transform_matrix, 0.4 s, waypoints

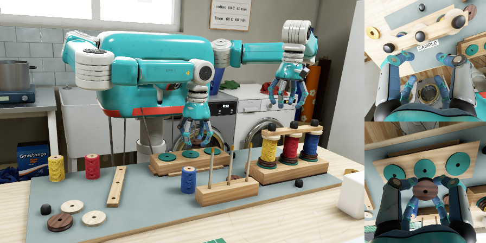R 358 24 109, 0 -1 -100, 81 59 -1, 44, tips 0 -28 123, 29 0 123, 0 29 122, -28 0 122. L 421 306 232, 0 0 -100, 45 -89 0, 61, tips 0 37 123, 37 0 123, 0 -37 123, -37 0 123. Base. Camera 1123 -358 422, -88 39 -28, 39 92 5
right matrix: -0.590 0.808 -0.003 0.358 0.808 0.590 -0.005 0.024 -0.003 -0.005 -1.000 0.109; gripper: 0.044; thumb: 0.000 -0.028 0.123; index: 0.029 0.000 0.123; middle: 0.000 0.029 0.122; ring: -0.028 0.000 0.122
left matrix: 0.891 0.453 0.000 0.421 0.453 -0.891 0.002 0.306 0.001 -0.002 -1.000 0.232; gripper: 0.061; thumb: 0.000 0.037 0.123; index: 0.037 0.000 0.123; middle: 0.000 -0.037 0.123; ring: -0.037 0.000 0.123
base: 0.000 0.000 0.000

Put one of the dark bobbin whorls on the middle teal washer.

right matrix: -0.589 0.808 -0.008 0.354 0.808 0.589 -0.006 0.023 -0.001 -0.010 -1.000 0.109; gripper: 0.029; thumb: 0.000 -0.011 0.115; index: 0.004 0.000 0.111; middle: 0.000 0.004 0.112; ring: -0.004 0.000 0.112
left matrix: 0.892 0.453 0.000 0.421 0.453 -0.892 0.002 0.306 0.001 -0.002 -1.000 0.232; middle: 0.000 -0.038 0.123; ring: -0.038 0.000 0.124
